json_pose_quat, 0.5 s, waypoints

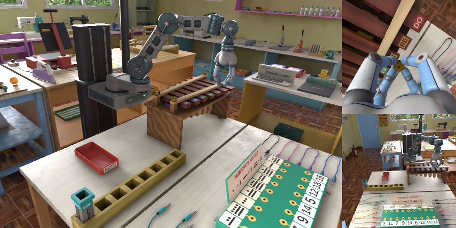R 605 227 273, 0 0 -100, 95 -30 0, 22, tips 0 -20 157, 20 0 157, 0 21 157, -21 0 157. Base. Camera 1126 -845 642, -56 71 -44, 77 64 5
{"arm": {"position": [0.605, 0.227, 0.273], "rotation": [0.002, 0.807, 0.590, 0.000], "gripper": 0.022, "thumb": [0.000, -0.020, 0.157], "index": [0.020, 0.000, 0.157], "middle": [0.000, 0.021, 0.157], "ring": [-0.021, 0.000, 0.157]}, "base": [0.000, 0.000, 0.000]}

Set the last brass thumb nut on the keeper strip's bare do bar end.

{"arm": {"position": [0.571, 0.351, 0.283], "rotation": [0.000, 0.692, 0.722, 0.003], "gripper": 0.007, "thumb": [0.000, -0.005, 0.149], "index": [-0.003, 0.000, 0.144], "middle": [0.000, -0.001, 0.145], "ring": [0.003, 0.000, 0.145]}}
